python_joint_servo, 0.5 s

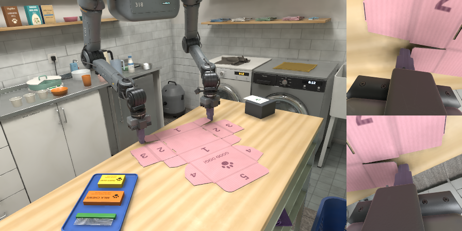R joints -28 5 -13 102 4 -74 9, 236 -194 15, -1 0 -100, 1 -100 0, 0. L joints -26 12 -13 102 -15 -73 31, 238 201 16, 0 0 -100, 0 -100 0, 0. Torso joints 688. Base. Camera 1169 -541 559, -80 45 -40, 51 86 -6
right.servo_j([-0.486, 0.095, -0.222, 1.775, 0.074, -1.287, 0.163])
right.gripper.move(0.000)
left.servo_j([-0.458, 0.203, -0.231, 1.775, -0.256, -1.274, 0.542])
left.gripper.move(0.000)
torso.move(0.688)
base.move(0.000, 0.000, 0.000)

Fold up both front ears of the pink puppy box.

right.servo_j([-0.484, 0.151, -0.335, 1.885, 0.149, -1.384, 0.214])
left.servo_j([-0.473, 0.202, -0.278, 1.888, -0.238, -1.374, 0.572])
